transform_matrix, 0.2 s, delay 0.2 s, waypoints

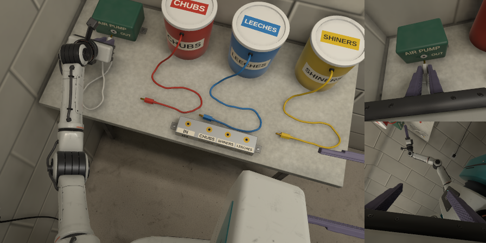R 274 -202 356, 16 99 -7, -91 12 -39, 128. L 757 367 52, 66 -9 -75, -19 -98 -5, 16. Base. Camera 122 62 1065, 35 3 -94, 9 -100 0
right matrix: 0.375 -0.914 0.156 0.274 -0.125 0.117 0.985 -0.202 -0.919 -0.389 -0.070 0.356; gripper: 0.128
left matrix: 0.727 -0.195 0.659 0.757 -0.180 -0.979 -0.091 0.367 0.663 -0.052 -0.747 0.052; gripper: 0.016
base: 0.000 0.000 0.000

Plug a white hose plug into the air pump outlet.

right matrix: 0.375 -0.914 0.156 0.274 -0.124 0.117 0.985 -0.202 -0.919 -0.389 -0.070 0.356
left matrix: 0.726 -0.187 0.662 0.763 -0.180 -0.980 -0.080 0.365 0.664 -0.061 -0.745 0.049; gripper: 0.000
